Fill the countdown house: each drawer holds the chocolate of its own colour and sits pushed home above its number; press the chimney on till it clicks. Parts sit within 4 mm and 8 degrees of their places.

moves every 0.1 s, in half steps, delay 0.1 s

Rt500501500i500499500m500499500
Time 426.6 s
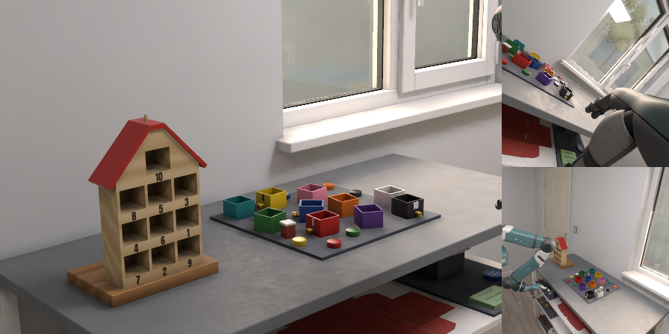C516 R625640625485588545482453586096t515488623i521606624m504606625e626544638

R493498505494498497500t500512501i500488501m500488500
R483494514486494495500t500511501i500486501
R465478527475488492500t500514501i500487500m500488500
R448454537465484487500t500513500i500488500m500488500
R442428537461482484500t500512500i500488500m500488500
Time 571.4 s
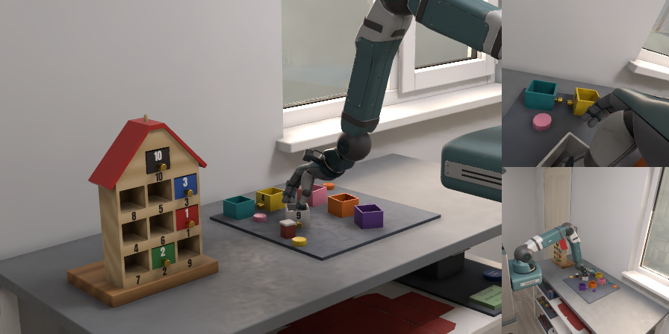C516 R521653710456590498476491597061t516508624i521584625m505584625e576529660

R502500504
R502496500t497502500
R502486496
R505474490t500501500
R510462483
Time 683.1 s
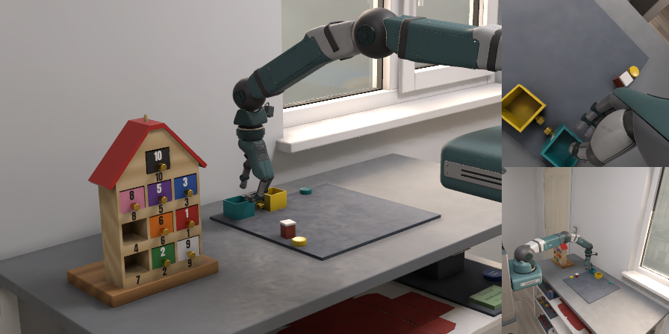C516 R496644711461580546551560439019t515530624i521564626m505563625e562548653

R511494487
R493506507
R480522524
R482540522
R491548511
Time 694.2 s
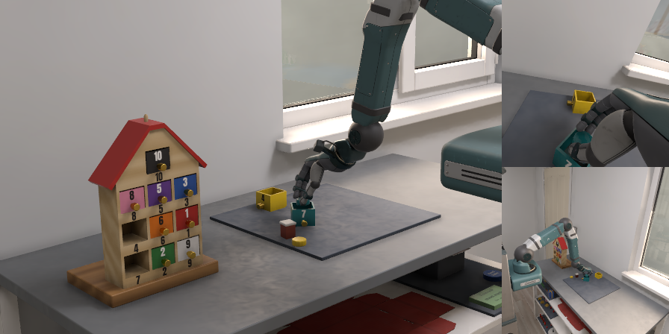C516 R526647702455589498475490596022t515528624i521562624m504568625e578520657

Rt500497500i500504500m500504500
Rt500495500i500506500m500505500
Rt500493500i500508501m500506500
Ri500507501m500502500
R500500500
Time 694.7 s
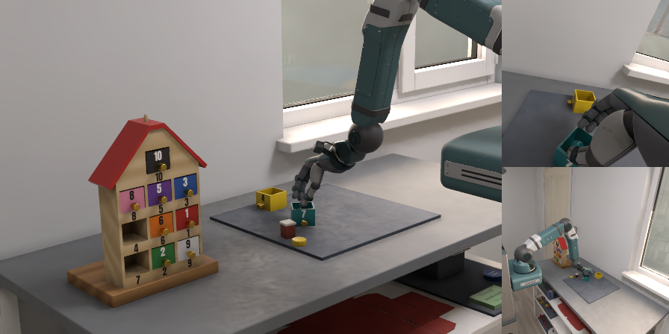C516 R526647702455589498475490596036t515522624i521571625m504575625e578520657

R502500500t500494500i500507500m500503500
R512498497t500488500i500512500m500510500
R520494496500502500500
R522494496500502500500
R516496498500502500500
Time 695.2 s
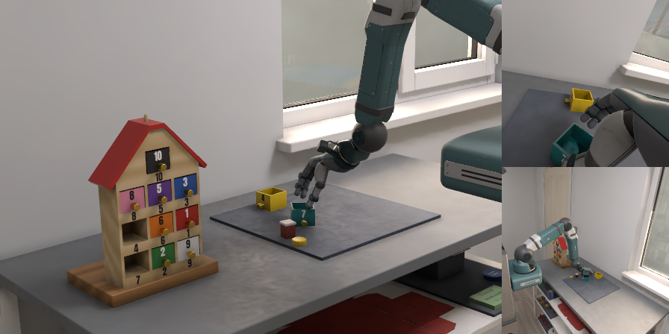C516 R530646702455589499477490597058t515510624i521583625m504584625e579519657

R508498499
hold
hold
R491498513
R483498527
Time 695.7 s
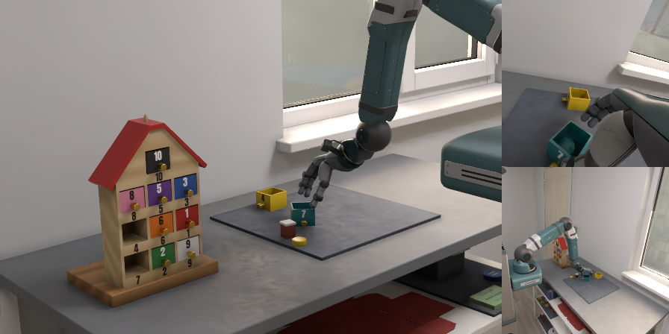C516 R530646703455589499477490597060t515509624i521584625m504584625e580519657

R476504538500502500500
R472512546
R478526536
R488536521
R497530510
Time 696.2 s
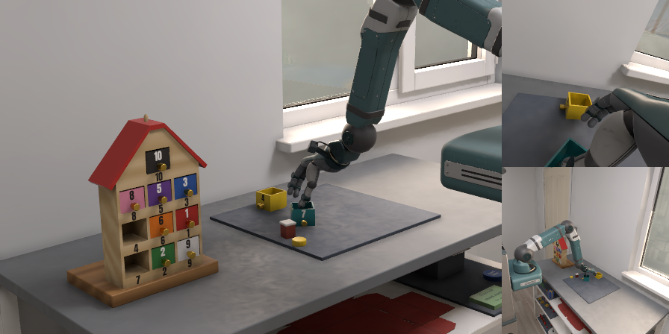C516 R524651712455589499478490597060t515509624i521584625m504584625e578526660

R500520504
R502510500
hold
hold
R506502505500502500500
R509500507
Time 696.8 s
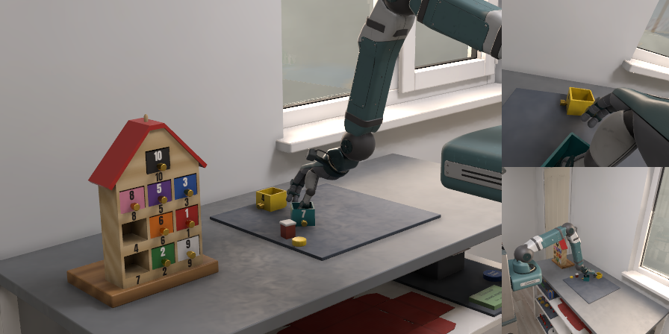C516 R524653712455589499478490597060t516509624i521584625m504584625e577528661

R509500507
R507500507t498500500
hold
R502498502500500500500
R498488498
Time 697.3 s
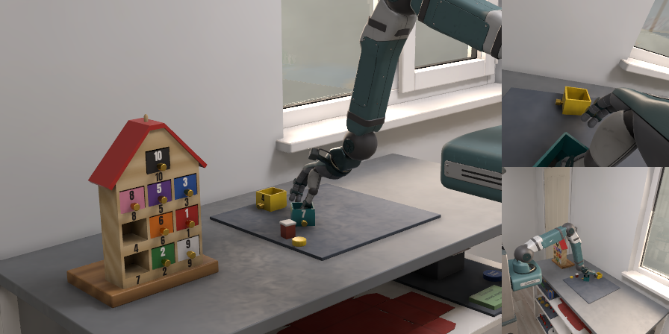C516 R526653713455590500479490597060t516509624i521584625m504584625e578528662

R499476494
R503466486
R510460477500498500500t501500500
R518474460
R523492450500498500500
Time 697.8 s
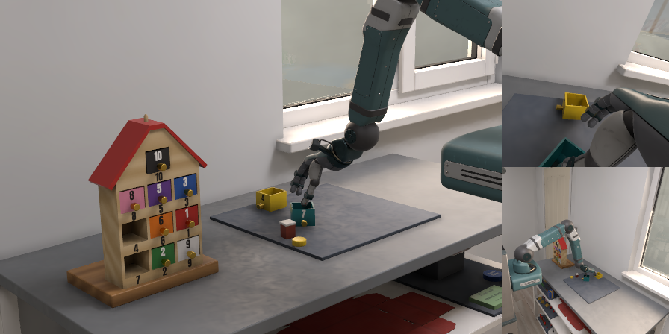C516 R527645709455589500478490597060t515509624i521584625m504584625e580520658

R518502460500498500500
R510504475500498500500
R503502486
hold
hold
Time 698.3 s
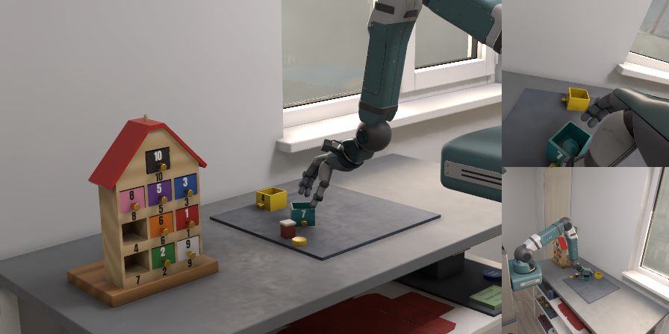C516 R531646702455589499477490597060t515509624i521584625m504584625e580518657

hold
R498494500507492495500
R496488498513482487500
R495488493522470478500
R491488491531460469500
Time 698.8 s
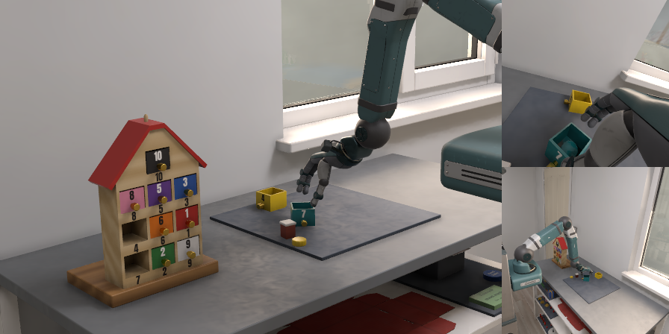C516 R530644701464593503464483592060t515509624i521584625m504584625e580517656

R491488493535454467500
R491490491537454465500
R491492489537454467500
R489492489537456467500
R491494489537454467500
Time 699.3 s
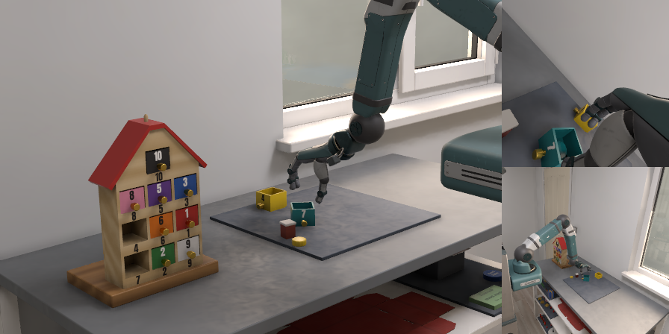C516 R529641700489596527423474559060t515509624i521584625m504584625e578514652

R491494487539454466500
R493496487539456468500
R493496489539458468500
R495498489537460469500
R495502489535464473500
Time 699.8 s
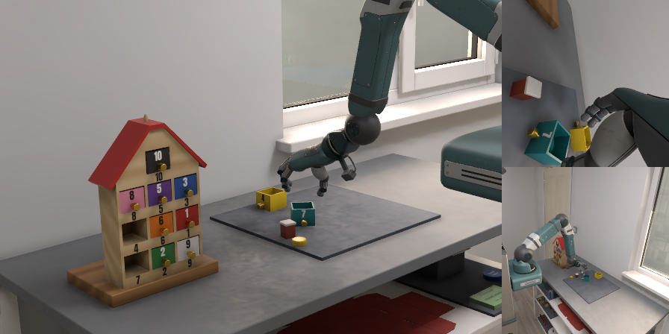C516 R527640698499584555403486519060t515509624i521584625m504584625e576514649

R497524492528470479500
R499548494520480484500
R498564498511490491500
R498566500
R500552498500500500500
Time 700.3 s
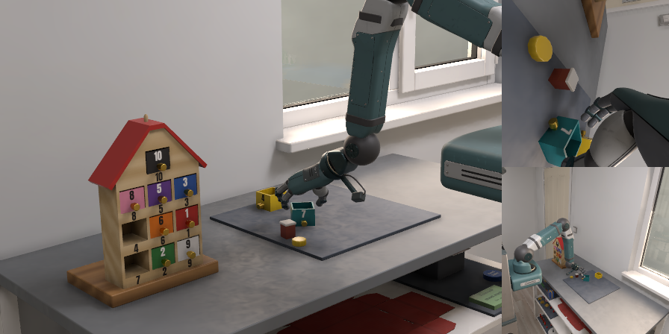C516 R527652697498571570400500497060t515509624i521584625m504584625e570525652

R500532498500500500500t500506500i500495500m500495500
R500514498
Ri500495500m500495500
Rt500504500i500495500m500495500
Rt500499500i500499500m500495500
Rt500501500m500499500
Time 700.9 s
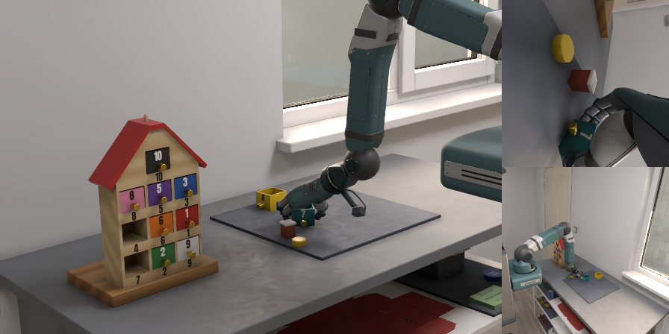C516 R527656697498571570400500497050t515513624i521578625m504577626e569529653

Rt500506500i500497500
Rt500512499i499493499m500498499
Rt501514499i499491499m500496499
hold
Rt501514498i500490499m500494499
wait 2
R498488498m500495499
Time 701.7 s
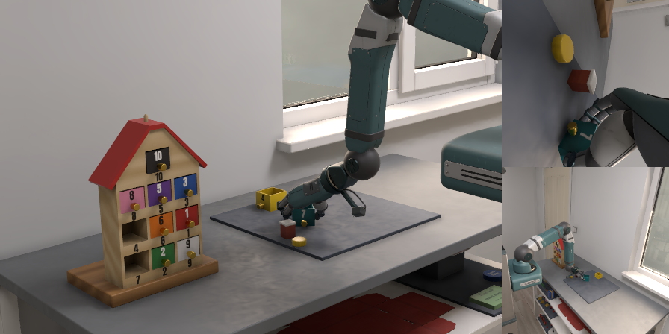C516 R527656697498572570400500497047t515515624i521577626m504577625e569529653

R497474492500498500500
R493460471500494500500
R489452449500490500500
R483444426500486500500
R478442412500482500500
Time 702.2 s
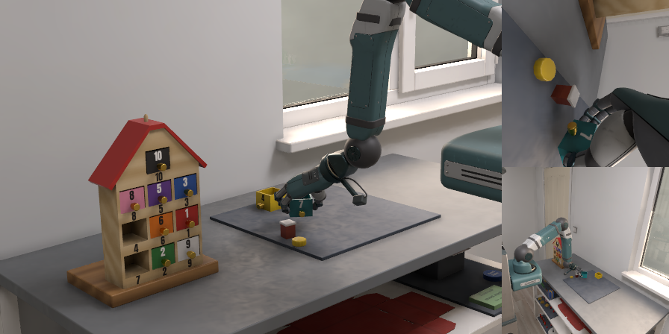C516 R524645686493572570401500490047t515515624i521577626m504577625e569518645

R475444403500480500500
R473446401500478500500
R469450401500476500500
R465454398500476500500
R461460398500476500500
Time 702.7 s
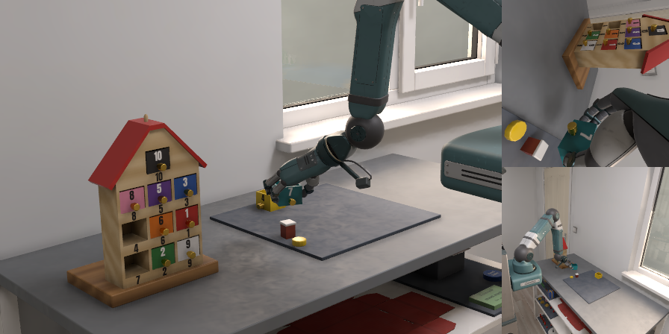C516 R516631660479571567405500470047t515515624i521577626m504577625e571504628

R458466396500474500500
R454474397500474500500
R448482397500474500500
R441490398500474500500
R437498400498476500500
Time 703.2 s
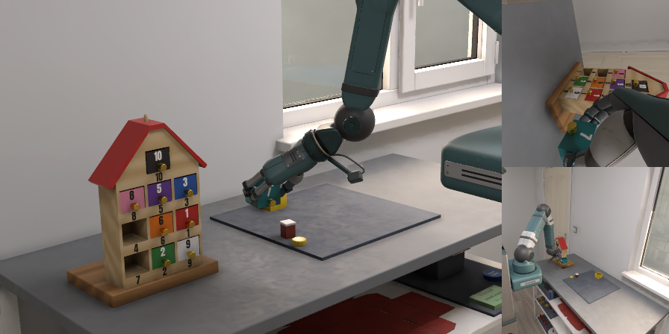C516 R503624633464571561415501448047t515515624i521577626m504577625e570500613

R433508401498478500500
R431518405500478502500
R428530409500480502500
R424538414500482500500
R421546422500484500500
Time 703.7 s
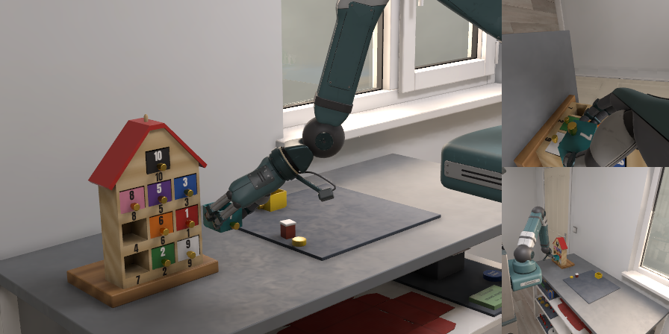C516 R485629611454571553425500434047t515515624i521577626m504577625e563506604

R422552428498486502500
R422556432498488502500
R421556440500490500500
R425548461500494500500
R438536480
